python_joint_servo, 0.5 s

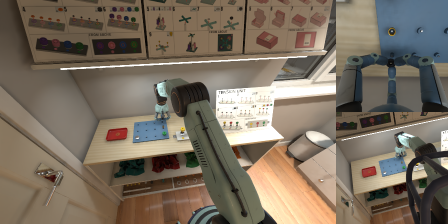R joints 4 48 65 1 59 -48, 625 -47 42, 0 0 -100, 73 69 0, 15, tips 0 -18 132, 12 7 132, -12 7 132. Torso joints 288. Base. Head -25 42. Camera 48 175 666, 67 -31 -67, -42 -91 0
arm.servo_j([0.073, 0.843, 1.134, 0.009, 1.036, -0.835])
arm.gripper.move(0.015)
arm.move_thumb(0.000, -0.018, 0.132)
arm.move_index(0.012, 0.007, 0.132)
arm.move_middle(-0.012, 0.007, 0.132)
torso.move(0.288)
base.move(0.000, 0.000, 0.000)
head.move(-0.435, 0.732)

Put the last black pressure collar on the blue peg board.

arm.servo_j([0.072, 0.854, 1.146, 0.011, 1.009, -0.836])
arm.gripper.move(0.001)
arm.move_thumb(0.000, -0.017, 0.131)
arm.move_index(0.008, 0.004, 0.130)
arm.move_middle(-0.009, 0.005, 0.131)
